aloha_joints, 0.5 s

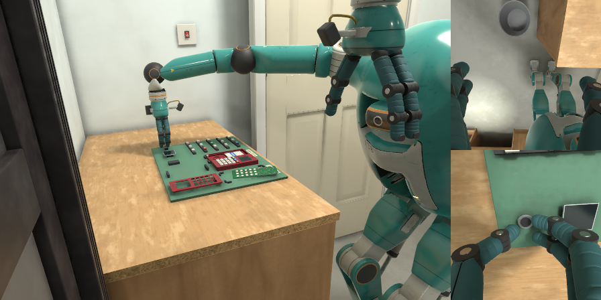R joints 108 63 -93 34 -67 83 81, 649 -462 38, 0 5 -100, -3 100 5, 13, tips 0 -16 145, 12 15 147, -12 15 147. L joints 137 84 -81 117 -61 98 -26, 414 217 242, 0 0 -100, 0 -100 0, 126, tips 0 75 145, 12 -74 147, -12 -74 147. Torso joints 384. Base. Camera 735 570 354, -27 -90 -33, -95 31 -5
[2.391, 1.464, -1.409, 2.037, -1.062, 1.703, -0.447, 1.00, 0.000, 0.075, 0.145, 0.012, -0.074, 0.147, -0.012, -0.074, 0.147, 1.891, 1.092, -1.628, 0.586, -1.175, 1.453, 1.419, 0.10, 0.000, -0.016, 0.145, 0.012, 0.015, 0.147, -0.012, 0.015, 0.147, 0.384, 0.000, 0.000, 0.000]

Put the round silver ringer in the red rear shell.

[2.391, 1.464, -1.409, 2.037, -1.062, 1.703, -0.447, 1.00, 0.000, 0.075, 0.145, 0.012, -0.074, 0.147, -0.012, -0.074, 0.147, 1.882, 1.090, -1.627, 0.586, -1.174, 1.444, 1.418, 0.09, 0.000, -0.014, 0.146, 0.012, 0.012, 0.147, -0.012, 0.013, 0.147, 0.384, 0.000, 0.000, 0.000]
